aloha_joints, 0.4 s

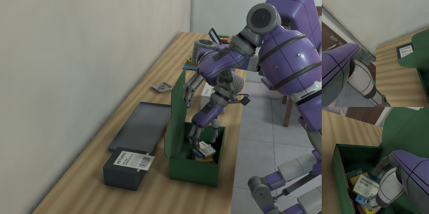R joints 137 19 -91 121 61 -80 82, 462 80 87, 0 1 -100, 91 42 0, 54, tips 15 12 124, 24 81 125, 7 82 125, -10 40 65. L joints 153 58 -62 100 86 -109 39, 502 279 352, 0 0 -100, -100 0 0, 96, tips 15 12 123, 21 -106 124, 4 -106 125, -13 -107 122. Torso joints 219. Base. Camera 689 1015 720, -7 -88 -46, -100 9 -1
[2.674, 1.017, -1.074, 1.740, 1.508, -1.897, 0.685, 1.00, 0.015, 0.012, 0.123, 0.021, -0.106, 0.124, 0.004, -0.106, 0.125, -0.013, -0.107, 0.122, 2.392, 0.334, -1.587, 2.118, 1.068, -1.391, 1.430, 0.56, 0.015, 0.012, 0.124, 0.024, 0.081, 0.125, 0.007, 0.082, 0.125, -0.010, 0.040, 0.065, 0.219, 0.000, 0.000, 0.000]

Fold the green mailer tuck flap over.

[2.663, 1.022, -1.076, 1.747, 1.506, -1.888, 0.686, 1.00, 0.015, 0.012, 0.123, 0.021, -0.106, 0.124, 0.004, -0.106, 0.125, -0.013, -0.107, 0.122, 2.478, 0.351, -1.490, 2.174, 1.206, -1.462, 1.441, 0.56, 0.015, 0.012, 0.124, 0.024, 0.081, 0.125, 0.007, 0.082, 0.125, -0.010, 0.040, 0.066, 0.223, 0.000, 0.000, 0.000]
